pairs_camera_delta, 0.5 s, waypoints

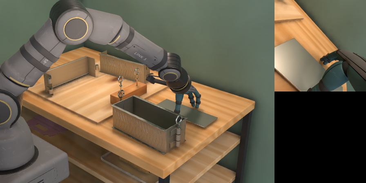R 153 59 1244, 2 89 46, 67 -35 66, 81, tips 13 -11 103, 18 89 104, 3 90 105. Base. Camera 600, 0 -90 -43

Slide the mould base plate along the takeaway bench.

position x=+0 y=-21 z=-10 rotation rx=+0.1 ry=+0.1 rz=-0.2 thumb thumb_x=+0 thumb_y=+1 thumb_z=+0 index index_x=+0 index_y=+0 index_z=+0 | base forward=+0 left=+0 turn_left=+0.0
